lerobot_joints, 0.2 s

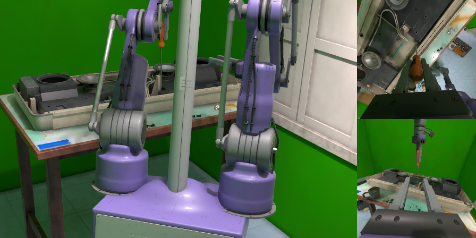R joints 4 2 129 95 64 81, 434 7 273, 50 87 0, 87 -50 0, 35. L joints 8 37 57 1 77 167, 589 254 300, 7 1 -100, -9 -100 -1, 26. Torso joints 272. Camera -1239 -257 740, 90 21 -38, 24 -97 3
{"right_j1.pos": 3.7, "right_j2.pos": 1.6, "right_j3.pos": 128.9, "right_j4.pos": 94.8, "right_j5.pos": 64.1, "right_j6.pos": 80.7, "right_grip.pos": 44, "left_j1.pos": 7.6, "left_j2.pos": 37.3, "left_j3.pos": 57.5, "left_j4.pos": 1.4, "left_j5.pos": 77.3, "left_j6.pos": 167.0, "left_grip.pos": 32, "t1.pos": 271.7}

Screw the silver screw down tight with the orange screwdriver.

{"right_j1.pos": 3.7, "right_j2.pos": 1.6, "right_j3.pos": 128.9, "right_j4.pos": 94.8, "right_j5.pos": 64.2, "right_j6.pos": 80.7, "right_grip.pos": 44, "left_j1.pos": 7.5, "left_j2.pos": 37.6, "left_j3.pos": 60.9, "left_j4.pos": 1.0, "left_j5.pos": 77.0, "left_j6.pos": 167.3, "left_grip.pos": 0, "t1.pos": 271.8}
